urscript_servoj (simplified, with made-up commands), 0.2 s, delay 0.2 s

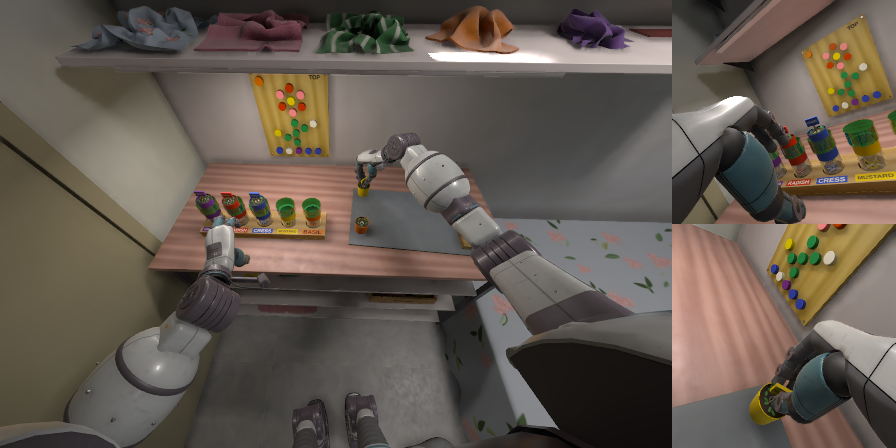R joints 49 31 -32 75 53 -59 -16, 829 -241 97, 4 3 -100, 85 53 5, 5, tips 21 46 153, 34 71 155, 10 71 155. L joints 1 41 -26 139 -27 -67 71, 514 217 193, 56 0 -83, -80 -26 -54, 80, tips 21 -8 153, 33 -107 154, 9 -108 155. Torso joints 553. Base. Head -8 53. Camera 123 -11 745, 60 -9 -80, -15 -99 0
right: servoj([0.8635, 0.5364, -0.5587, 1.3076, 0.9261, -1.0378, -0.2827])
right: rq_move(245)
right: set_thumb([0.021, 0.046, 0.153])
right: set_index([0.034, 0.071, 0.155])
right: set_middle([0.010, 0.071, 0.155])
left: servoj([0.0201, 0.7239, -0.4536, 2.4304, -0.4789, -1.1707, 1.2332])
left: rq_move(85)
left: set_thumb([0.021, -0.008, 0.153])
left: set_index([0.033, -0.107, 0.154])
left: set_middle([0.009, -0.108, 0.155])
set_torso([0.553])
set_base([0.000, 0.000, 0.0000])
set_head([-0.1481, 0.9208])

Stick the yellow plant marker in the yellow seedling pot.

right: servoj([0.9121, 0.5409, -0.5690, 1.2750, 1.0309, -1.1001, -0.4312])
right: rq_move(192)
right: set_thumb([0.021, 0.032, 0.153])
right: set_index([0.034, 0.084, 0.155])
right: set_middle([0.010, 0.085, 0.154])
left: servoj([0.0203, 0.7235, -0.4543, 2.4290, -0.4787, -1.1705, 1.2330])
left: rq_move(84)
